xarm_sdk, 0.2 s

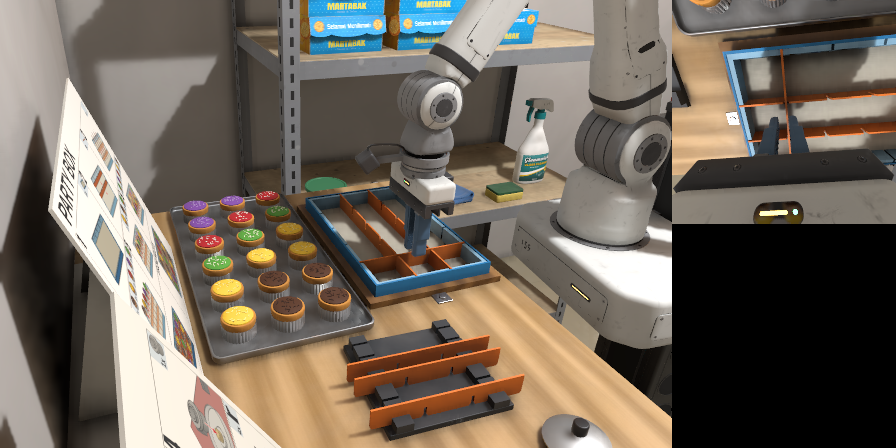R 431 36 826, 0 0 -100, 10 -99 0, 13. Base. Camera 760 723 1250, -25 -85 -46, -96 27 2
arm.set_servo_cartesian([431.1, 36.3, 825.9, -179.9, 0.0, 5.9])
arm.set_gripper_position(103)
base.move(0.0, 0.0, 0.0)

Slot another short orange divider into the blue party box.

arm.set_servo_cartesian([441.9, 69.1, 846.8, -179.9, 0.1, 5.9])
